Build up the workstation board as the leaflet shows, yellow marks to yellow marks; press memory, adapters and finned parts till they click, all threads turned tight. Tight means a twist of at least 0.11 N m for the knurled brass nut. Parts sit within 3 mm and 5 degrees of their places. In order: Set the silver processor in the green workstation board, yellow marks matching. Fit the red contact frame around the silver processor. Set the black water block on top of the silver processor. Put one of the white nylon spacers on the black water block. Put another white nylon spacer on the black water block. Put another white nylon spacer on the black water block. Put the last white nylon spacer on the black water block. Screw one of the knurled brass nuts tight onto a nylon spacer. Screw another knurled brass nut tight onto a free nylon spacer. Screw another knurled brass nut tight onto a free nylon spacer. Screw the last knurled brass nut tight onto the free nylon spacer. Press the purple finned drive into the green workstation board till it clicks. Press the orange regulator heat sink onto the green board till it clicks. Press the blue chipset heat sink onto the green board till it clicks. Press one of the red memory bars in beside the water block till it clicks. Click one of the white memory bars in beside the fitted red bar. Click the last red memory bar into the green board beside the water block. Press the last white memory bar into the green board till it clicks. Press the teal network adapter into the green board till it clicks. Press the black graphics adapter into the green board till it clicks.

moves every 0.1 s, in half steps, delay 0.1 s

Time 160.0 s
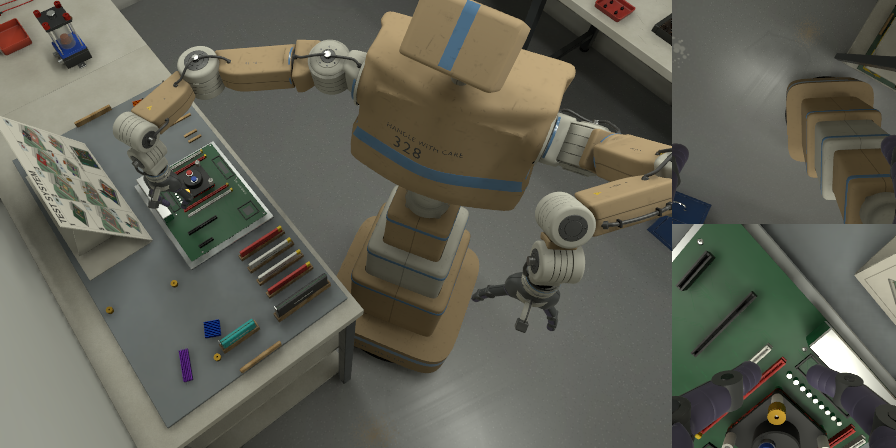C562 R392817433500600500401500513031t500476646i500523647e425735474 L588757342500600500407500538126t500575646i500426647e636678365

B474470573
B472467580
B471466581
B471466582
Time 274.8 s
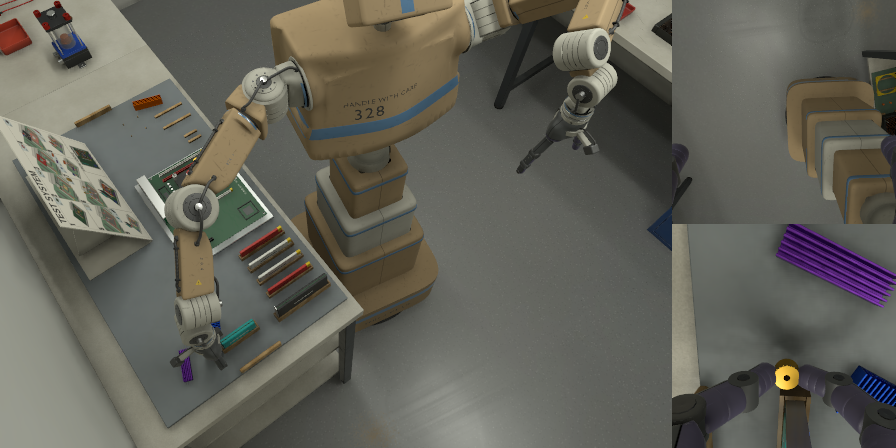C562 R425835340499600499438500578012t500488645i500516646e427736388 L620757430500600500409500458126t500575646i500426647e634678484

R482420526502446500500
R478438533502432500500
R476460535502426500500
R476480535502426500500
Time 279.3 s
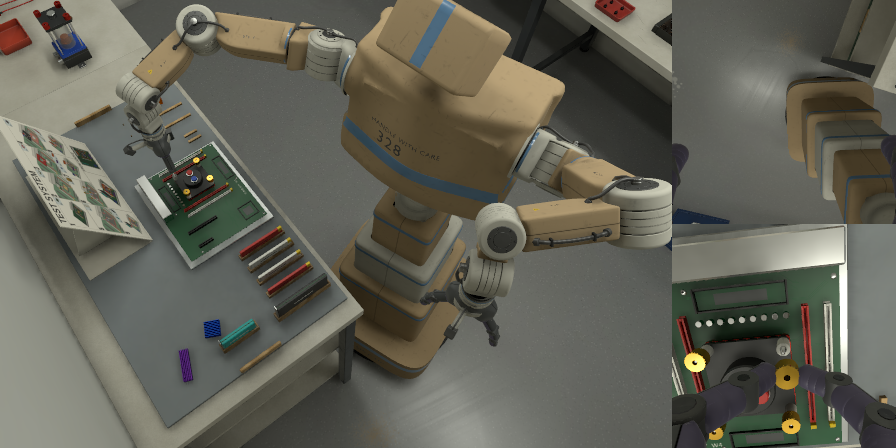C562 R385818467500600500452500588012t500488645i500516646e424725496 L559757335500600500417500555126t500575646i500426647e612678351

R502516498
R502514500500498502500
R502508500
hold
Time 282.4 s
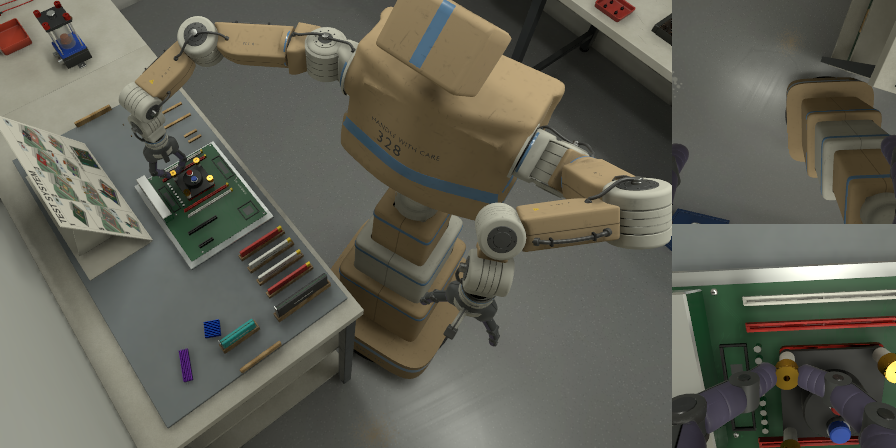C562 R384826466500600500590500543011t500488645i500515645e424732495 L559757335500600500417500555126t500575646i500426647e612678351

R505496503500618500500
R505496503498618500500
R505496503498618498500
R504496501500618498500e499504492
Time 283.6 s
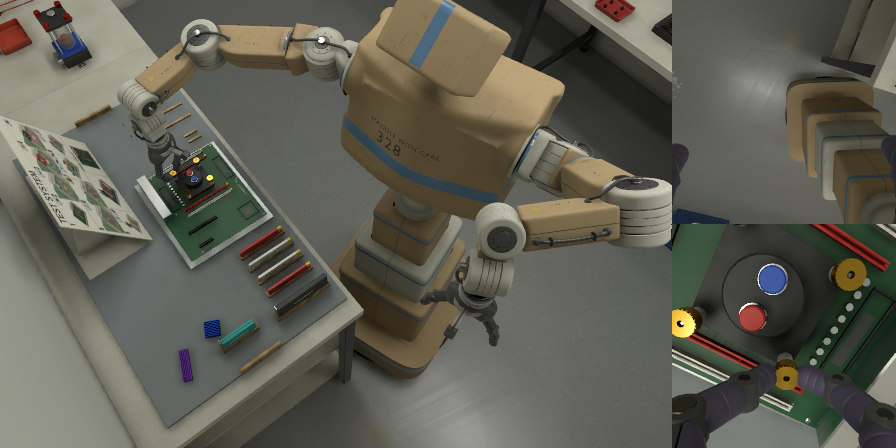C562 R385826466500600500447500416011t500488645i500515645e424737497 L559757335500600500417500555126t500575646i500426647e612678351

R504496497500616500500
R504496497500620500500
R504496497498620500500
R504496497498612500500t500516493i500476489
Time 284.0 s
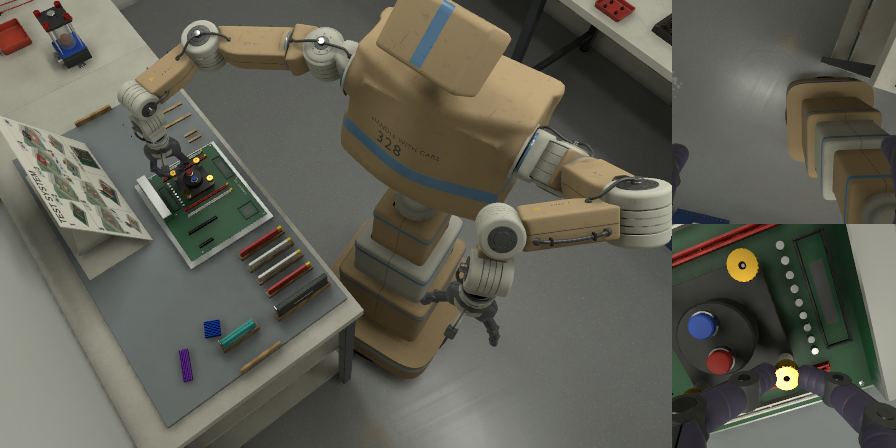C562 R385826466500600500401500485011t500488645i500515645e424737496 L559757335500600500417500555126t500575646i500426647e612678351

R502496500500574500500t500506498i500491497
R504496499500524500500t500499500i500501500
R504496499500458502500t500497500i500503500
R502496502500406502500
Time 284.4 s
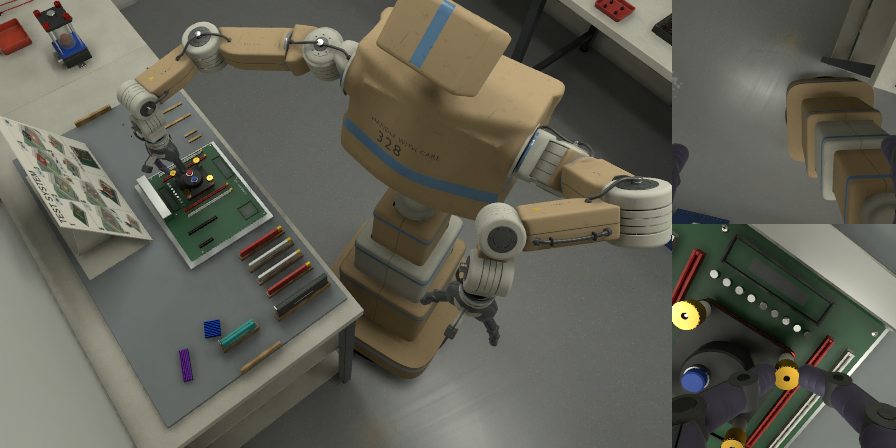C562 R385826466500600500407500536013t500487645i500516646e425738496 L559757335500600500417500555126t500575646i500426647e612678351

R502496502500382500500
R502496502500376500500e496490491
R502496502500376500500i500499500
R502496502500376502500
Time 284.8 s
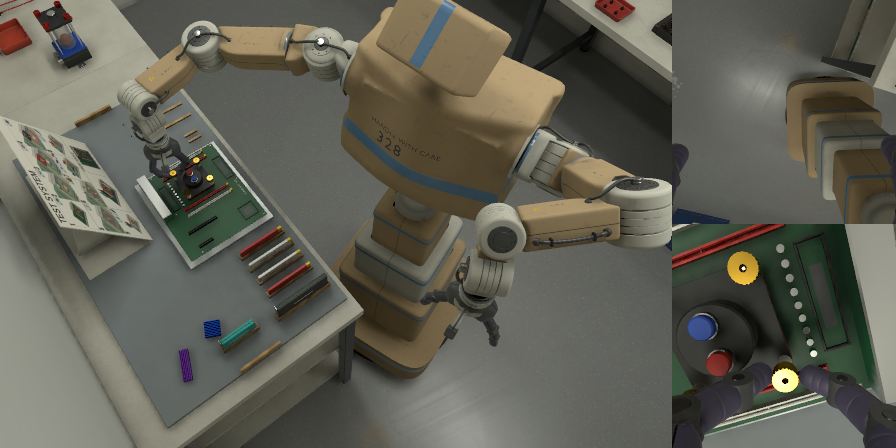C562 R385826466500600500407500462018t500484645i500518646e424737496 L559757335500600500417500555126t500575646i500426647e612678351

R502496502500376502500t500501499
R502496502500376502500i500499500
R502496500500376500500t500502499
R502496500500376500500
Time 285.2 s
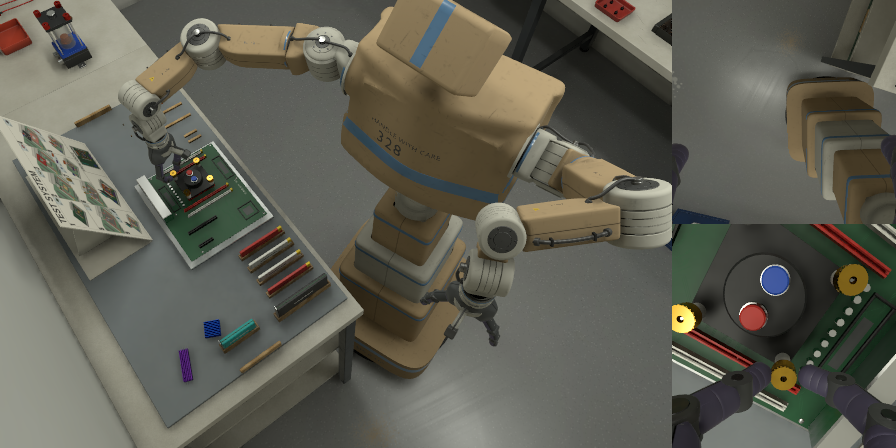C562 R385826466499600500472499404017t500484645i500517646e424736496 L559757335500600500417500555126t500575646i500426647e612678351

R504496499500374500500
R502496500500376502500
R504496499500376502500t500503499e499488494
R504496501500376502500
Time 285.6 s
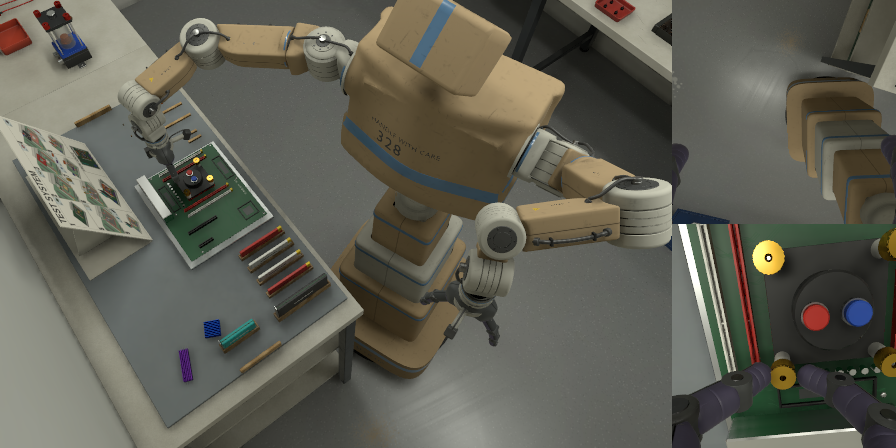C562 R385826466500600500557500418017t500484645i500517646e424735496 L559757335500600500417500555126t500575646i500426647e612678351

R502494500500378500500
R502496502500374500500
R504496499500376502500
R504496501500374502500
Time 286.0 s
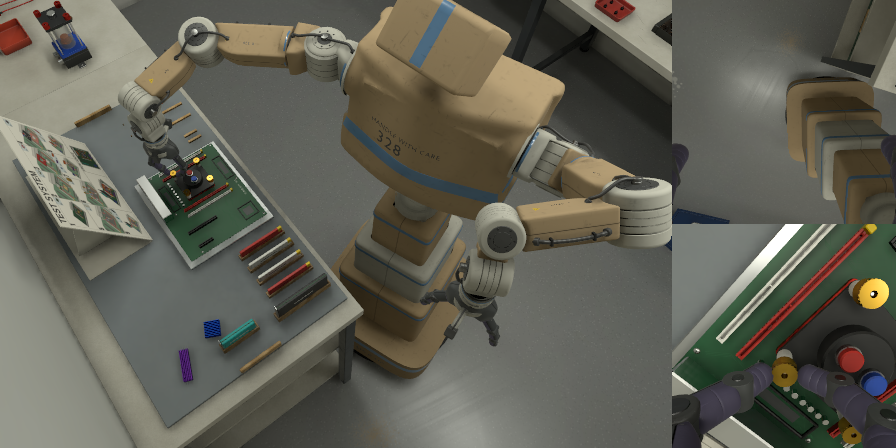C562 R384826466500600500600500493016t500485645i500517646e424733495 L559757335500600500417500555126t500575646i500426647e612678351

R505496503500376502500
R503496504500376502500
R504496501500376500500t500502500e496488489
R504496499500374500500
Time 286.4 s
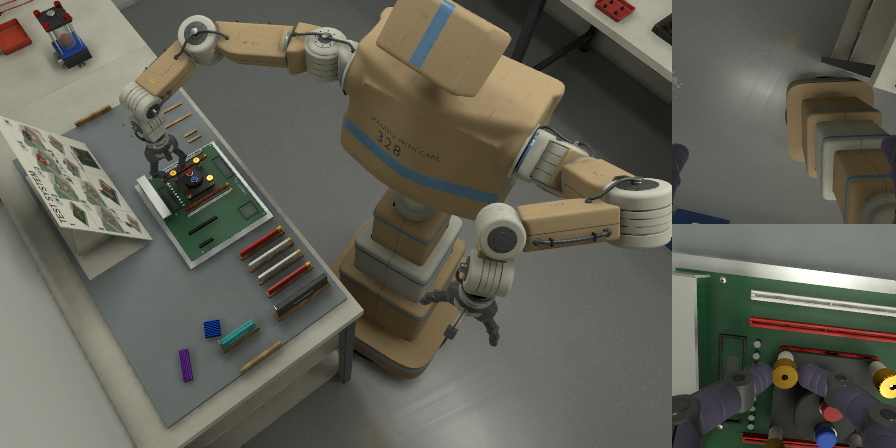C562 R384826466499600500567501574016t500485645i500517646e424732496 L559757335500600500417500555126t500575646i500426647e612678351

R504496501500376502500
R502496502500376502500t500498501i500497501
R502496502500378502500t500497501
R502496502500386500500t500503499i500495498
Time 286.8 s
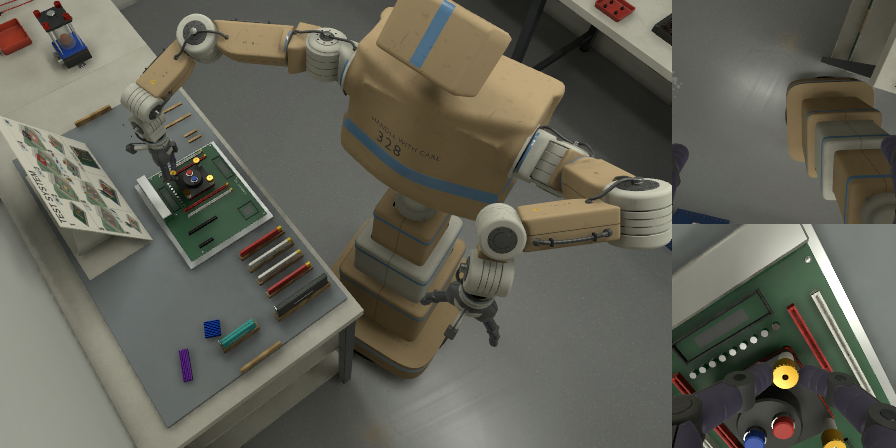C562 R385826466500600500483500598016t500485645i500517646e424730495 L559757335500600500417500555126t500575646i500426647e612678351

R504496501500428500500t500513495i500483492
R504496499500472500500t500521490i500472484
Ri500474486
Rt500513495i500481492
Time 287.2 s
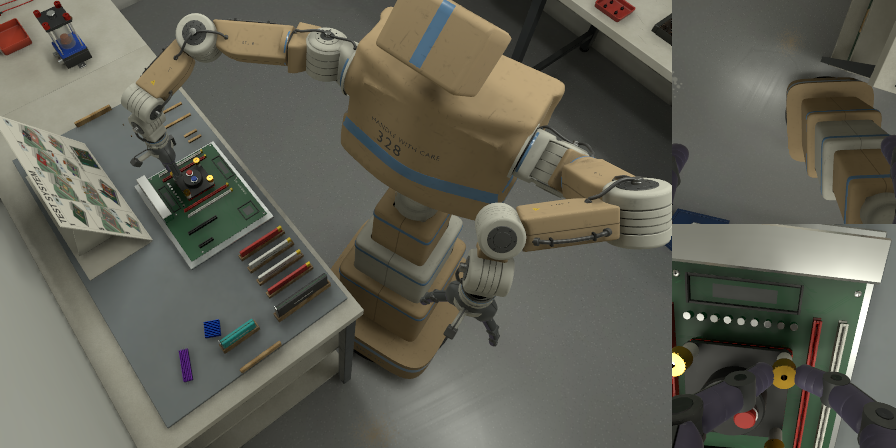C562 R385826466500600500434500575011t500486645i500514645e424729494 L559757335500600500417500555126t500575646i500426647e612678351

Rt500509497i500487495
hold
R502494502
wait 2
R504494501500548500500
R504494501500598500500
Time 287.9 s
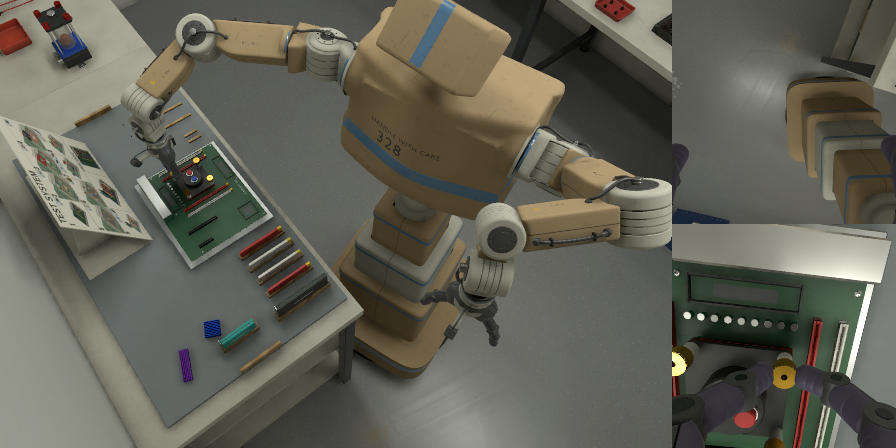C562 R385826466500600500434500575012t500486645i500514646e424729494 L559757335500600500417500555126t500575646i500426647e612678351

R502494502500624500500t500511496i500485494
R502494502500624500500t500513494i500482492
R504494501500624502500t500516493i500479490
R504496501500626502500t500518491i500476488e500502498
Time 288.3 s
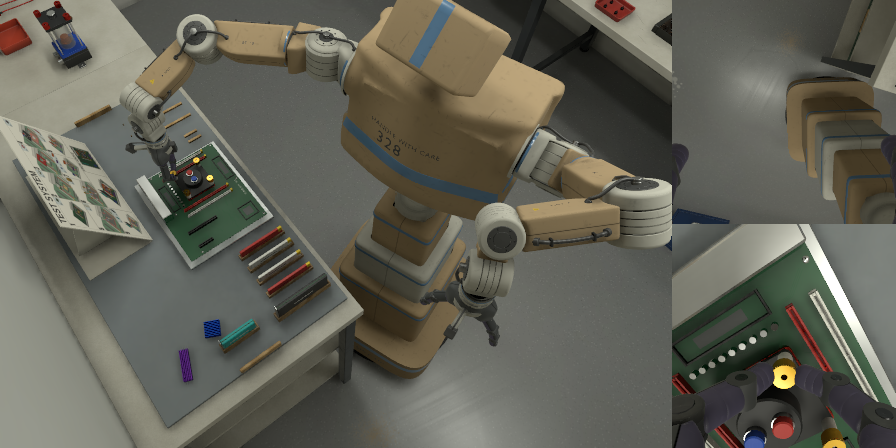C562 R385826466500600500506500600012t500486646i500514646e424731495 L559757335500600500417500555126t500575646i500426647e612678351

R504494501500624500500t500520490i500473486
R504494501498622500500t500522489i500470484
R504494501500626500500
R504494501500624500500
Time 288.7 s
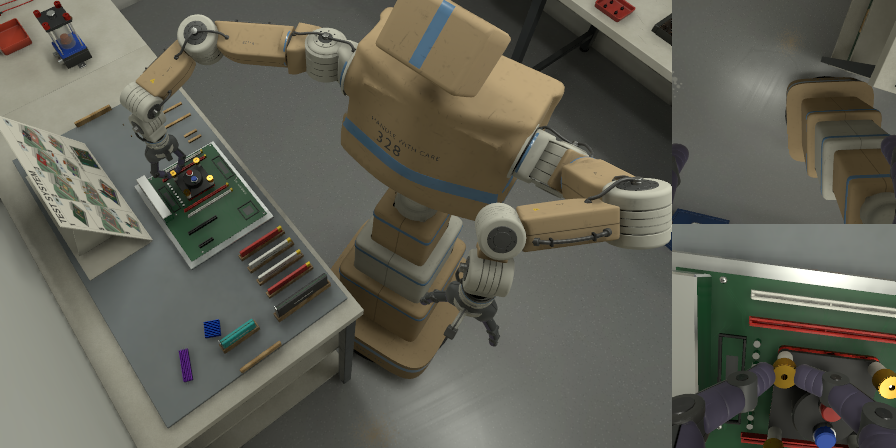C562 R385826466499600500582501558011t500487645i500514645e424732496 L559757335500600500417500555126t500575646i500426647e612678351

R504494501500624500500
R504494501498624500500
R504494501498622500500
R504494499500622500500
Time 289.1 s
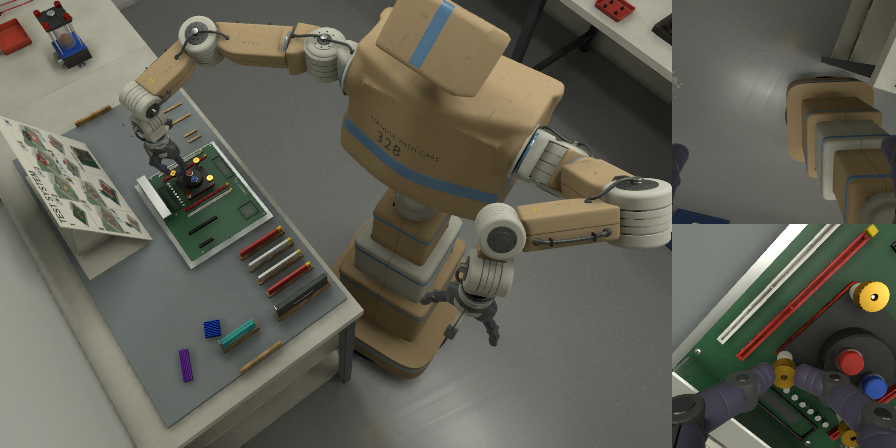C562 R385826466499600500596501472011t500487645i500513646e424733496 L559757335500600500417500555126t500575646i500426647e612678351

R504494499500624498500
R504494499500624498500e500502488
R504494499498622500500
R504494499500624500500
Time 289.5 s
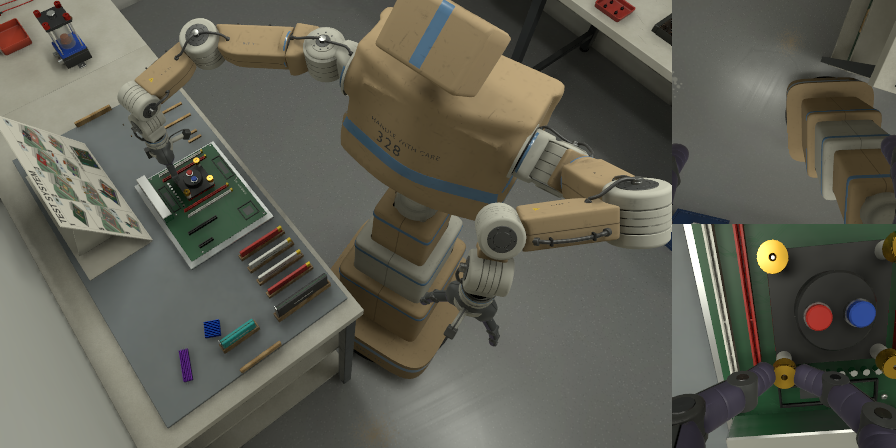C562 R385826466500600500540500408011t500487645i500513646e424735496 L559757335500600500417500555126t500575646i500426647e612678351

R504494501500626500500
R504494499500624500500
R504494499498624500500
R504494499498624500500
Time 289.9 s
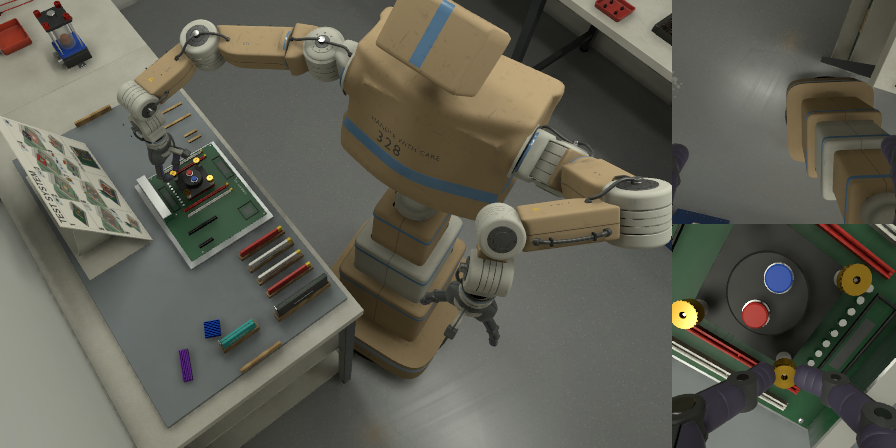C562 R385826466500600501453501412011t500487645i500513646e424736496 L559757335500600500417500555126t500575646i500426647e612678351

R502494502500622500500
R502494500500624500500e501500494
R504494499500624500500
R504494501500614500500t500517492i500477489
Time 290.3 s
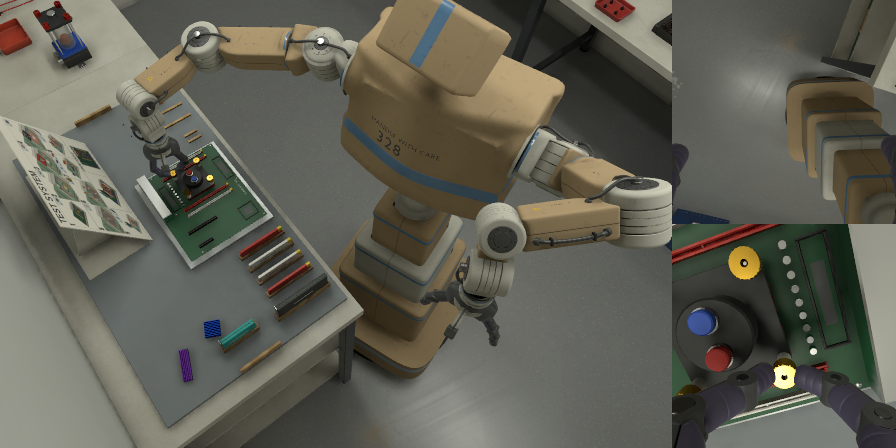C562 R385826466500600500402500482011t500487645i500513646e424737496 L559757335500600500417500555126t500575646i500426647e612678351

R502494502500576500500t500506498i500492497
R502494502500526502500t500499500i500501500
R504494501500458502500t500497500i500503500
R504496501500406500500i500503500
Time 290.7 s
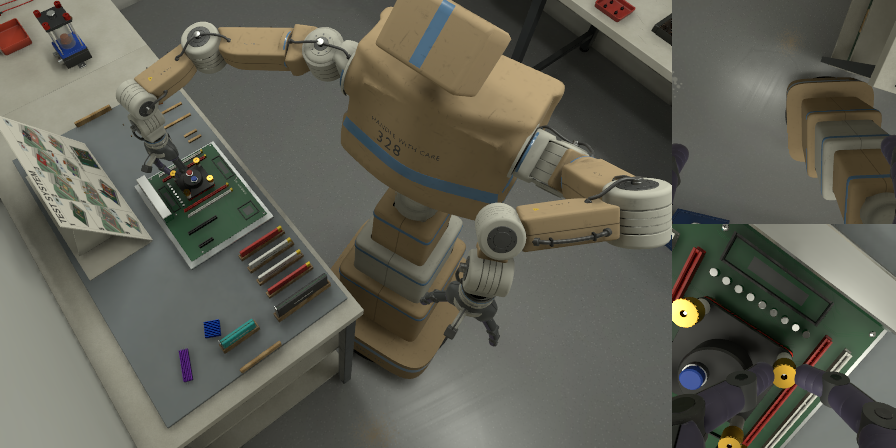C562 R385826466500600500406500535013t500485646i500514646e424738496 L559757335500600500417500555126t500575646i500426647e612678351

R502496502500380500500
R502496500500378500500t500499500
R504496501500374500500
R504496501500376500500
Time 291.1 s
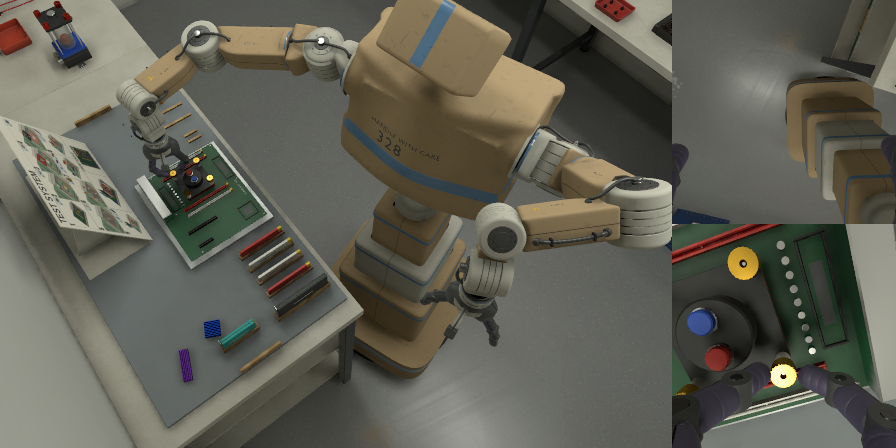C562 R385825466500600500408500460018t500483646i500517646e424737496 L559757335500600500417500555126t500575646i500426647e612678351

R504496501500376502500t500499500e497490496
R504496499500378502500t500498500i500501500
R502496502500376500500
R502496502500374500500
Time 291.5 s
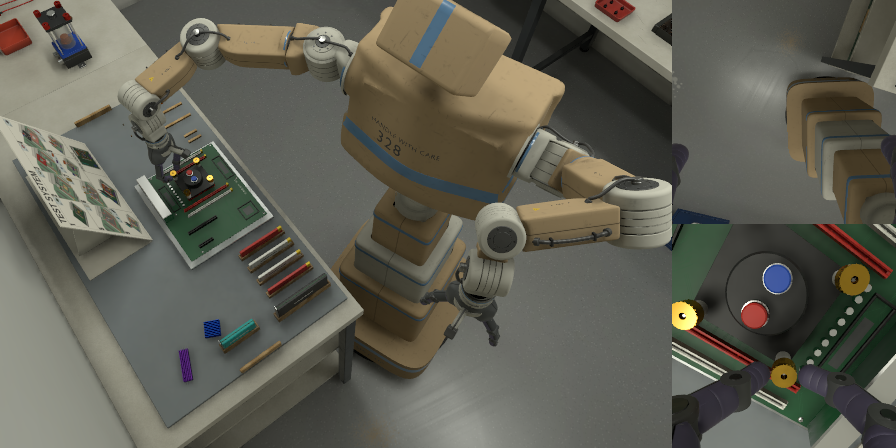C562 R385825466499600500473500404019t500482646i500517646e424735496 L559757335500600500417500555126t500575646i500426647e612678351

R504496501500378500500
R504496501500378502500
R504496499500376502500i500501500
R502496500500374502500
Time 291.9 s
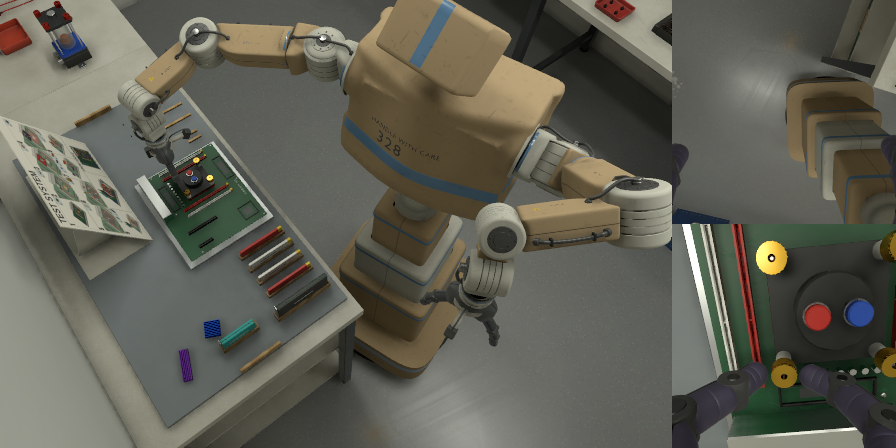C562 R385825466500600500558500419021t500481646i500518646e424734496 L559757335500600500417500555126t500575646i500426647e612678351

R502496500502376500500e499490486
R504496501502378500500
R504496501500374500500
R504498501500376500500
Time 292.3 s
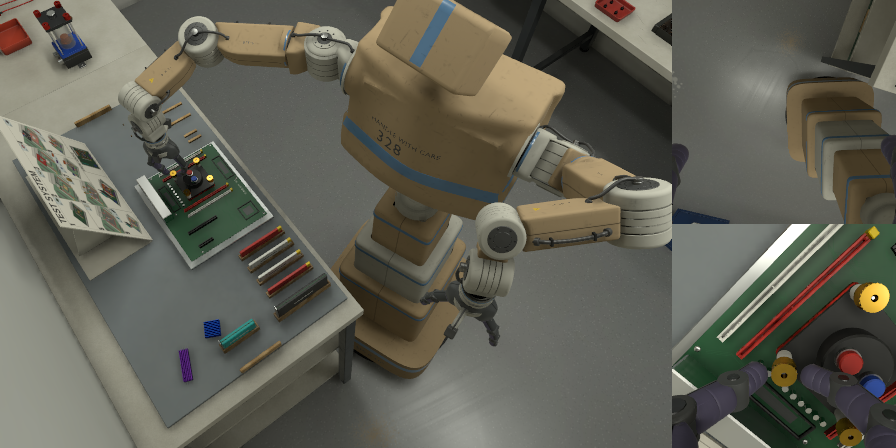C562 R385825466500600500600500496022t500481646i500519646e424733495 L559757335500600500417500555126t500575646i500426647e612678351

R502496502500376502500
R502496500500378502500
R502496502500378500500
R504496501500376500500e499486492
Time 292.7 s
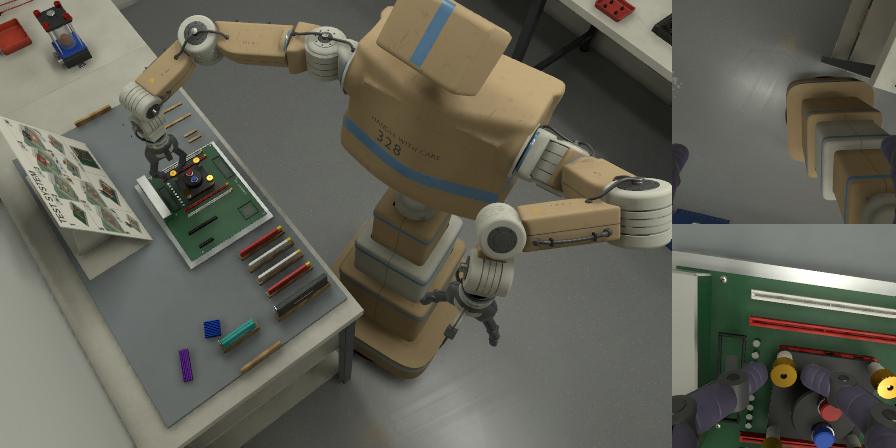C562 R385826466499600500566500575022t500481646i500519646e424732495 L559757335500600500417500555126t500575646i500426647e612678351

R504496501500376500500
R502494500500376500500t500504500i500496500
R502496500500374502500
R502496502500384502500t500504500
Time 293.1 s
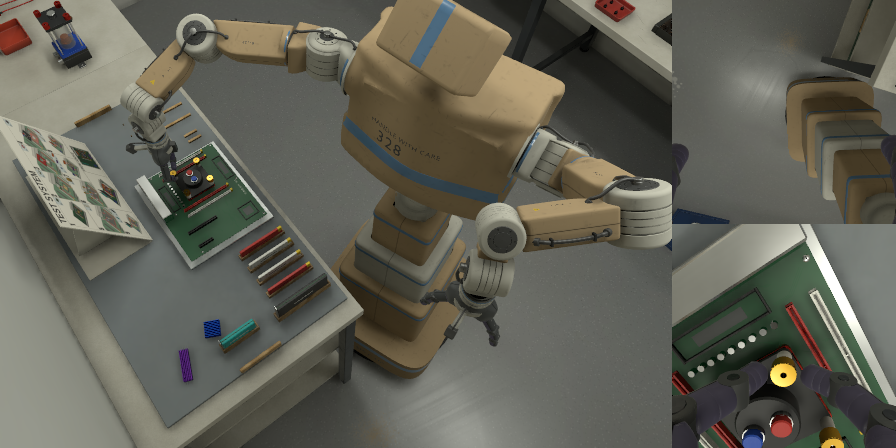C562 R385825466500600500482500598021t500481646i500519646e424729494 L559757335500600500417500555126t500575646i500426647e612678351

R504496501500428500500t500504500i500496500
R504496501500472500500t500504499i500495499
Rt500512495i500482492
R502496502500500500500t500520490i500471484
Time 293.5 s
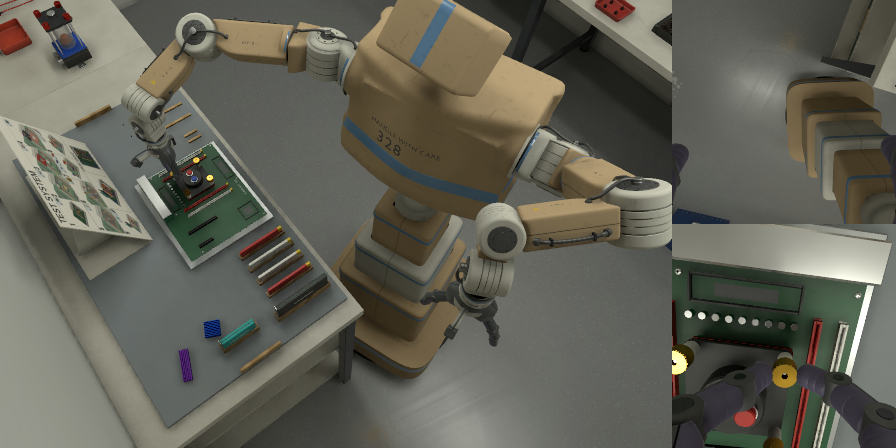C562 R385825466499600500433500574015t500485646i500516647e424728494 L559757335500600500417500555126t500575646i500426647e612678351

Rt500522488i500468481
Rt500523489i500469483
R504496501500508500500t500522489
R504494501500550500500
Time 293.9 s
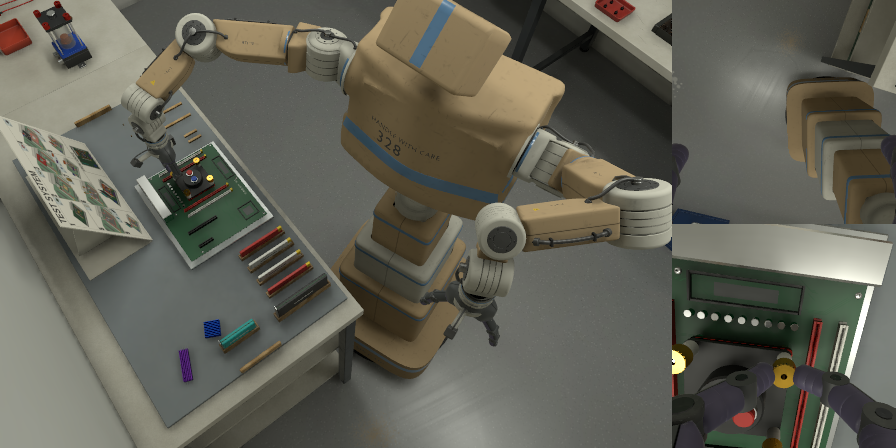C562 R385826466500600500433500574011t500486645i500513645e424729494 L559757335500600500417500555126t500575646i500426647e612678351

R502494502500594500500
R502496502500620500500
R504496501500624500500
R504494501500622500500
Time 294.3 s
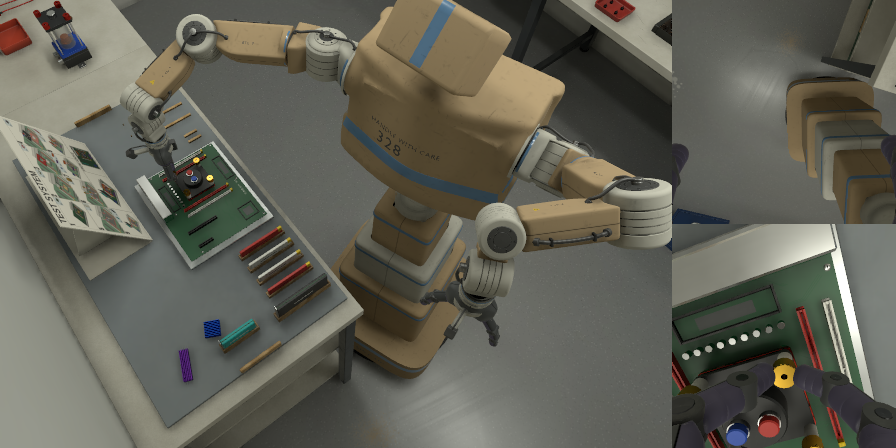C562 R385826466500600500483500599011t500487645i500513645e424730494 L559757335500600500417500555126t500575646i500426647e612678351

R504494501500626500500
R504496501500624500500
R504494501500624500500
R504494501500622500500e499500494
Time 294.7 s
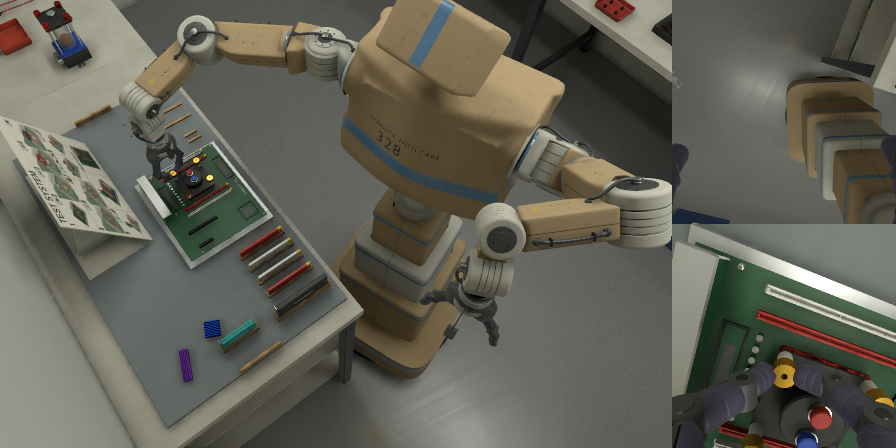C562 R385826466500600500566500575011t500486645i500513645e424732495 L559757335500600500417500555126t500575646i500426647e612678351

R504496501500624500500
R504494501500624500500
R504494501500624500500
R504496501500624500500
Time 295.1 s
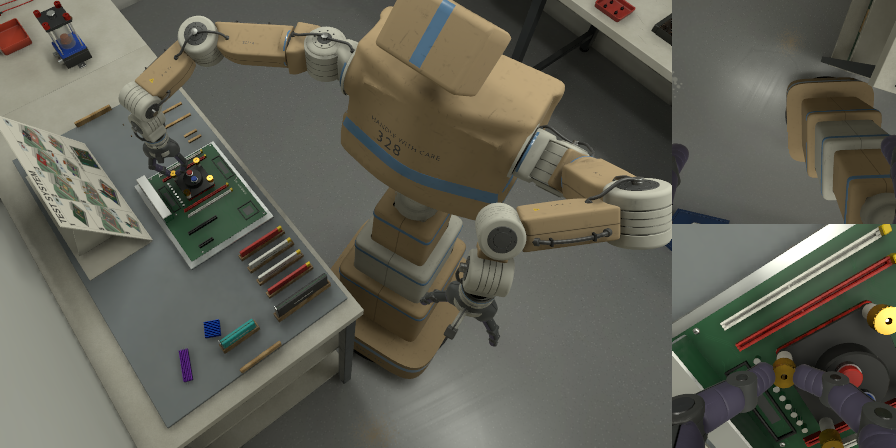C562 R385826466500600500600500496011t500486645i500513645e424733496 L559757335500600500417500555126t500575646i500426647e612678351

R504494499500624500500
R504494499500624500500
R504496499500624500500
R504494501498624500500
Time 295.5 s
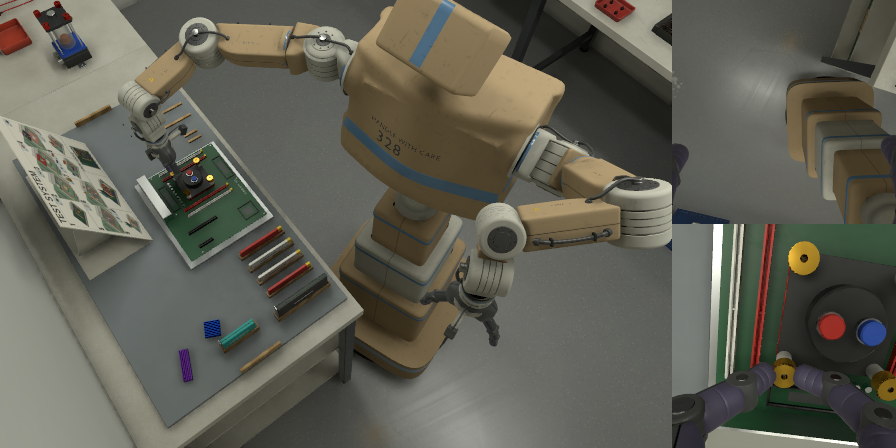C562 R385826466500600500560500420011t500486645i500513645e424734496 L559757335500600500417500555126t500575646i500426647e612678351

R504494501498622500500
R504496501500624498500
R504494499500622498500e498500490
R504494499500624500500
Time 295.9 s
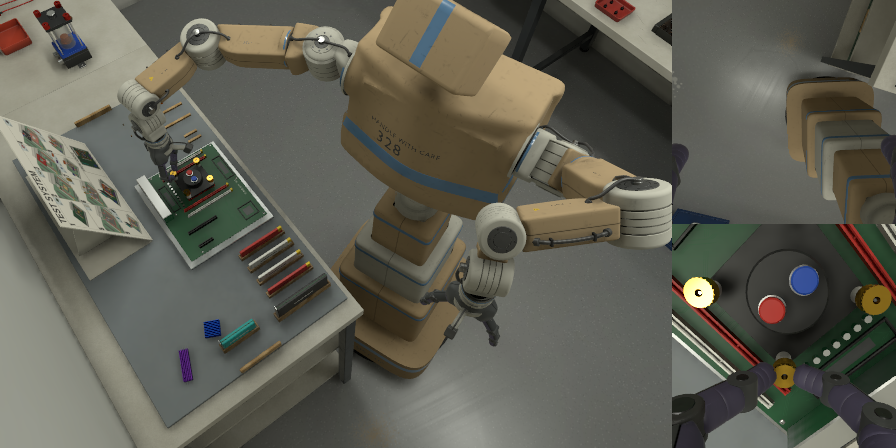C562 R385826466500600500475500403011t500487645i500514645e424736496 L559757335500600500417500555126t500575646i500426647e612678351

R504494499500622500500
R504494501500624500500
R504496501500626500500
R504496501500624500500
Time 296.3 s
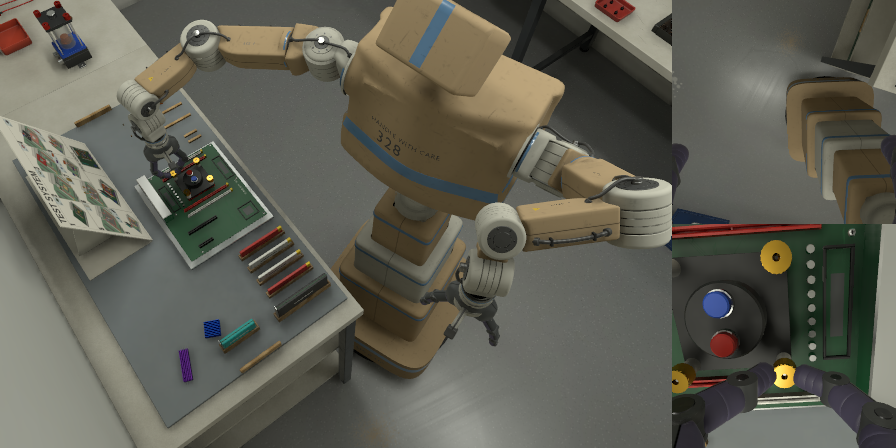C562 R385826466500600500409500459011t500487645i500514646e424737496 L559757335500600500417500555126t500575646i500426647e612678351

R504494501500616500500t500516492i500476488
R504494501500576500500t500506498i500491497
R504494501500522500500t500499500i500501500
R504496501500458502500t500497500i500503500
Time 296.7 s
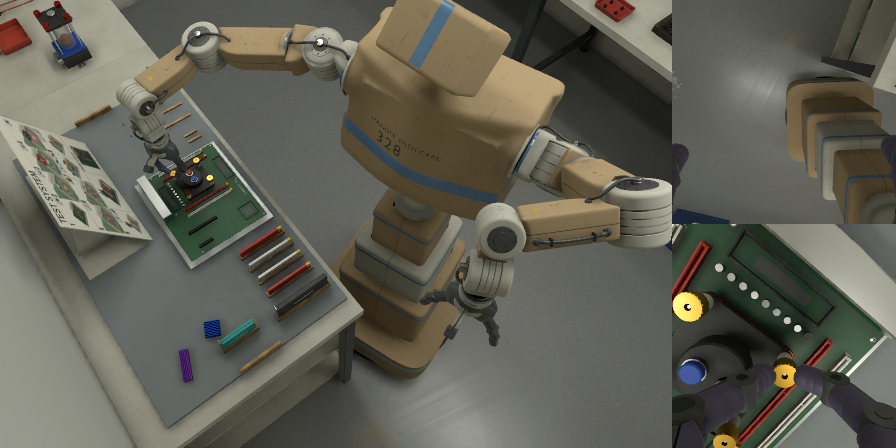C562 R385826466500600500406500533011t500486645i500514646e425738496 L559757335500600500417500555126t500575646i500426647e612678351

R502496502500406502500
R502496502500382500500e499490492
R502496500500374500500
R504496499500374500500t500499500
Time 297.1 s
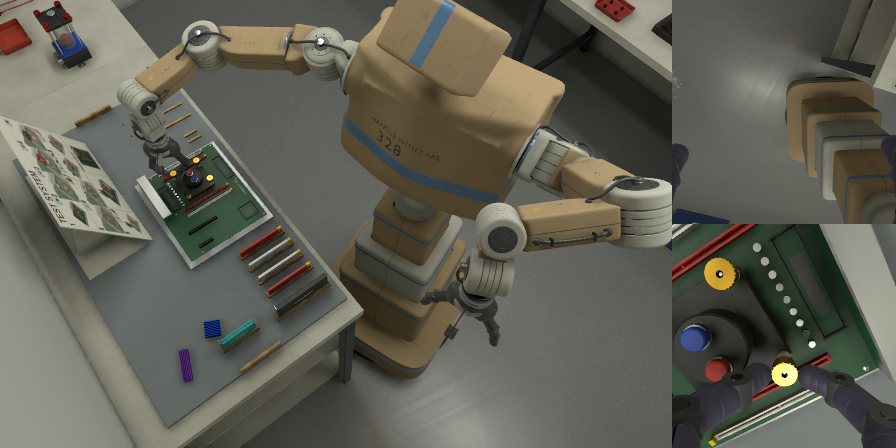C562 R385826466500600500402500481017t500483645i500517646e424737496 L559757335500600500417500555126t500575646i500426647e612678351

R504498501500376500500
R502498502500376500500t500499500
R502496502500374500500t500499500i500501500
R504496499500374500500t500499500
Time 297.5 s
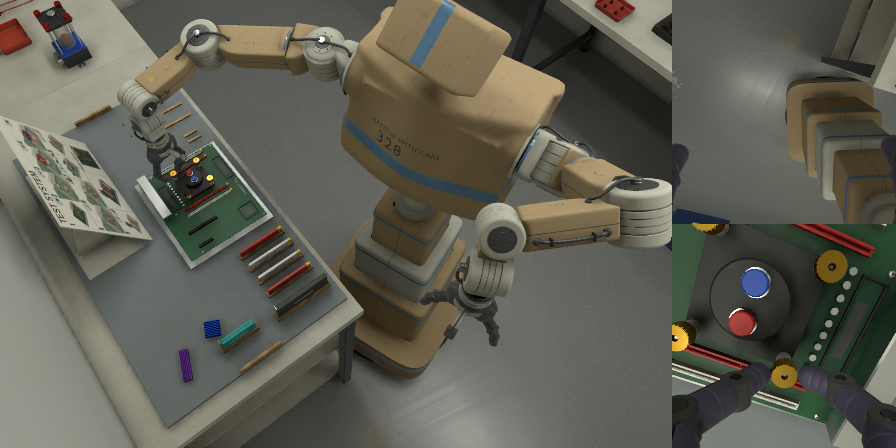C562 R385826466500600500453500412018t500483645i500517646e424736496 L559757335500600500417500555126t500575646i500426647e612678351

R504496499500378502500t500499501i500501501
R504496499500376502500t500499501i500501501
R502496502500374500500e498488490
R502498502500378500500
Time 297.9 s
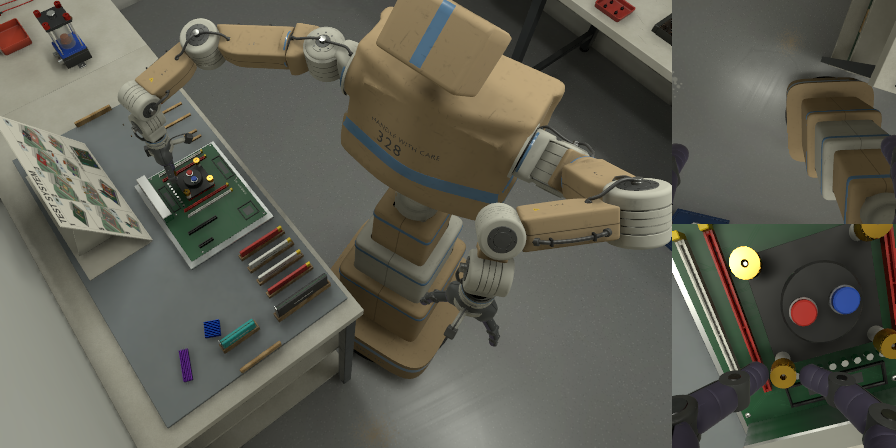C562 R385826466500600500541500409021t500481646i500518647e424735496 L559757335500600500417500555126t500575646i500426647e612678351

R502496500500376500500
R504496501500378502500
R504496501500374502500
R504496501500374500500
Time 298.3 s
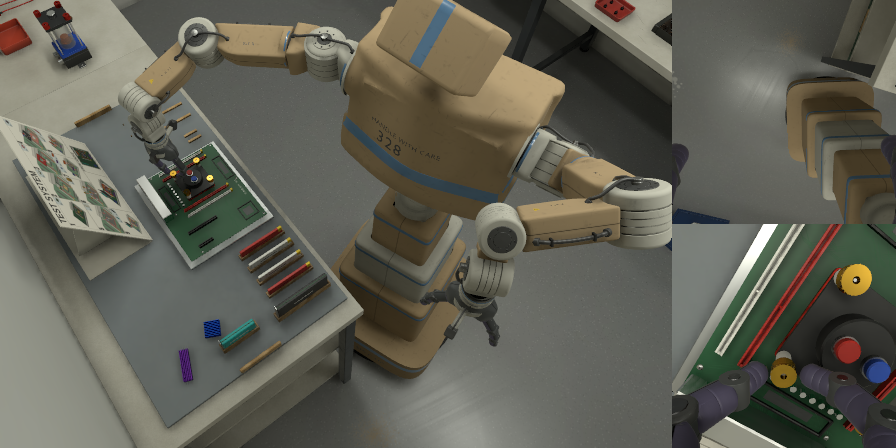C562 R385826466500600500597500474022t500481646i500519647e424733495 L559757335500600500417500555126t500575646i500426647e612678351

R504496501500378500500
R502498502500378500500
R502498502500376500500
R502496500500376500500
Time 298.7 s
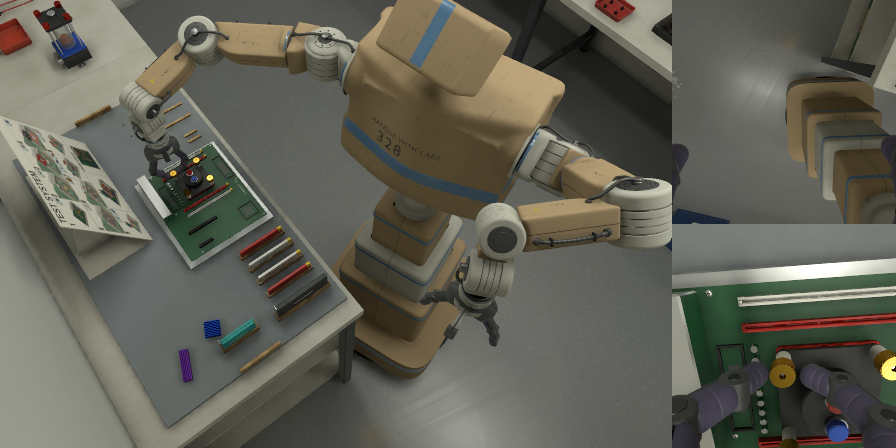C562 R385826466500600500580500560022t500481646i500519647e424732495 L559757335500600500417500555126t500575646i500426647e612678351

R502496500498376502500e499488496
R504496501498378502500
R504496501500378500500t500506500i500494500
R502496502500378500500
